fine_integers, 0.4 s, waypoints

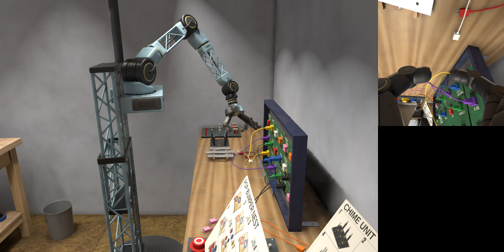R 612 167 189, 8 -42 -90, 100 8 5, 29, tips 0 -28 158, 30 125 157, 0 25 160, -30 125 157. Base. Camera 187 -1568 753, 7 96 -28, 100 -9 -5
61199,16696,18884,18814,20142,-3684,2928,0,-2758,15788,3034,12463,15686,0,2500,16008,-3034,12464,15686,0,0,0

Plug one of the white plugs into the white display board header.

68183,14955,4513,20614,18553,-3927,2922,0,-2801,15795,3034,12456,15693,0,2529,16021,-3034,12470,15679,2,0,6
